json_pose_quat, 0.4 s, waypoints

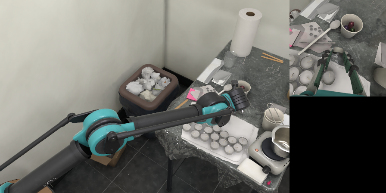R 1123 -432 30, 56 18 -81, 29 -96 -1, 37. Camera 292 -620 993, 51 42 -75, 60 -80 -4
{"arm": {"position": [1.123, -0.432, 0.030], "rotation": [0.048, -0.940, -0.141, -0.305], "gripper": 0.037}}

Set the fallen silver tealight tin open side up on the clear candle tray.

{"arm": {"position": [1.122, -0.432, 0.033], "rotation": [0.046, -0.941, -0.142, -0.305], "gripper": 0.031}}
